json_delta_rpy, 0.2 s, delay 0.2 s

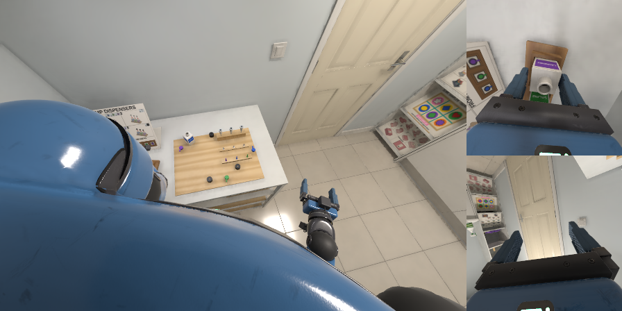R 392 -203 315, 94 4 -34, -4 100 0, 94. L 251 673 92, 0 -1 -100, -92 -38 0, 62. Base. Camera 90 27 908, 44 19 -88, 40 -92 0

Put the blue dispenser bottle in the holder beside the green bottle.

{"left": {"position": {"x": 4.9, "y": -3.0, "z": 33.8}, "rotation": {"roll": 0.1, "pitch": 0.0, "yaw": -0.5}}}
